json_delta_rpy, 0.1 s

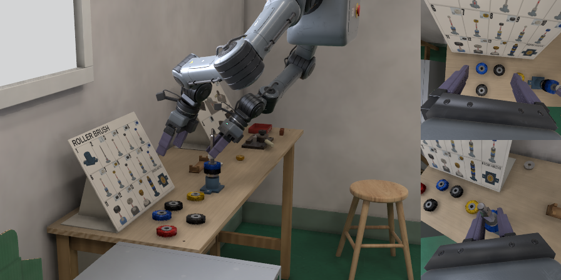R 362 4 135, 55 37 -74, 56 -83 0, 29. L 397 279 222, 43 -3 -90, -9 -100 0, 94. Base. Camera -328 1934 709, 33 -91 -25, -94 -34 0

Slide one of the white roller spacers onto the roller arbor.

{"right": {"position": {"x": 0.0, "y": 0.0, "z": -5.4}, "grip": 0.00}}
